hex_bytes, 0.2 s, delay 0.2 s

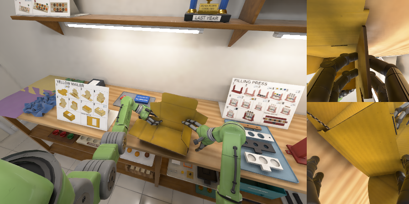R 223 585 370, -29 82 49, -42 -57 70, 126, tips 18 -81 143, 18 88 139, -18 83 142, -18 -80 143. L 44 637 513, 85 48 -23, 31 -9 95, 0, tips 18 7 145, 18 -5 145, -18 -4 145, -18 8 146. Base. Camera 681, 0 66 75, 100 0 0

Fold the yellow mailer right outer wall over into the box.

8827987CD89772097D0008008008008007D080C8007EB8078008008008008008007FD809804FFD800800800800800800800800800800800800800800800
